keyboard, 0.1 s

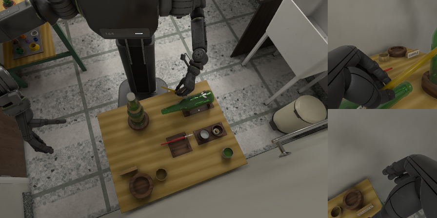R -314 576 133, 75 65 -8, -39 34 -85, 81, tips 13 -10 103, 18 89 104, 3 90 105, -11 90 102, -24 88 86. L 86 856 427, -62 72 -30, -10 30 95, 6, tips 13 -28 105, 17 -47 106, 4 -47 105, -11 -46 103, -23 -42 92. Base. Camera 998, 2 93 36, 100 -2 0

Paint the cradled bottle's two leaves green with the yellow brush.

L> r2 w2 x6
